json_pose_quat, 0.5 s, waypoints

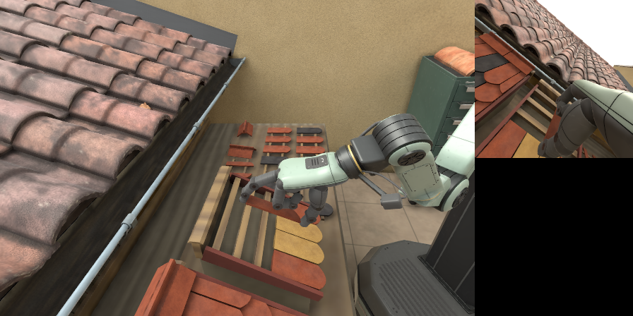R 735 118 1054, 32 -14 -94, 88 -32 35, 73, tips 18 5 149, 27 50 76, 5 145 147, -13 45 71. Base. Camera 862 491 1468, -10 -83 -55, -98 18 -10
{"arm": {"position": [0.735, 0.118, 1.054], "rotation": [0.150, 0.806, 0.566, 0.093], "gripper": 0.073, "thumb": [0.018, 0.005, 0.149], "index": [0.027, 0.050, 0.076], "middle": [0.005, 0.145, 0.147], "ring": [-0.013, 0.045, 0.071]}, "base": [0.000, 0.000, 0.000]}

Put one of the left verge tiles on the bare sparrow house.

{"arm": {"position": [0.747, 0.193, 0.986], "rotation": [0.153, 0.802, 0.569, 0.096], "gripper": 0.057, "thumb": [0.018, 0.012, 0.149], "index": [0.027, 0.050, 0.077], "middle": [0.005, 0.139, 0.149]}}
